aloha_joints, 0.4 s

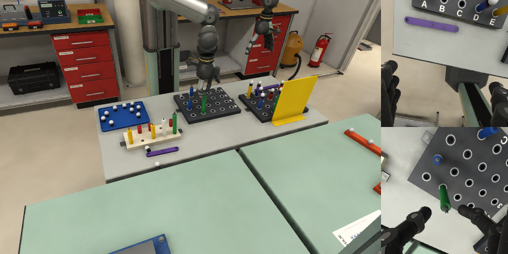R joints 94 22 -113 86 -66 8 33, 557 -100 988, -3 6 -100, -53 85 7, 38, tips 0 -28 145, 23 96 135, 0 27 146, -23 96 135. L joints 118 61 -130 126 -70 2 -120, 414 319 1052, 0 0 -100, 0 -100 0, 126, tips 0 76 145, 23 -74 147, 0 -74 147, -23 -74 147. Torso joints 871. Base. Camera 1276 -611 1540, -64 40 -65, 50 87 4
[2.064, 1.068, -2.270, 2.193, -1.226, 0.040, -2.091, 1.00, 0.000, 0.076, 0.145, 0.023, -0.074, 0.147, 0.000, -0.074, 0.147, -0.023, -0.074, 0.147, 1.642, 0.375, -1.970, 1.504, -1.158, 0.141, 0.583, 0.30, 0.000, -0.028, 0.145, 0.023, 0.096, 0.135, 0.000, 0.027, 0.146, -0.023, 0.096, 0.135, 0.871, 0.000, 0.000, 0.000]

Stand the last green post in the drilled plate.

[2.066, 1.067, -2.269, 2.193, -1.227, 0.043, -2.090, 1.00, 0.000, 0.076, 0.145, 0.023, -0.074, 0.147, 0.000, -0.074, 0.147, -0.023, -0.074, 0.147, 1.716, 0.493, -1.988, 1.479, -1.198, 0.217, 0.438, 0.31, 0.000, -0.028, 0.145, 0.023, 0.103, 0.129, 0.000, 0.027, 0.146, -0.023, 0.102, 0.130, 0.870, 0.000, 0.000, 0.000]
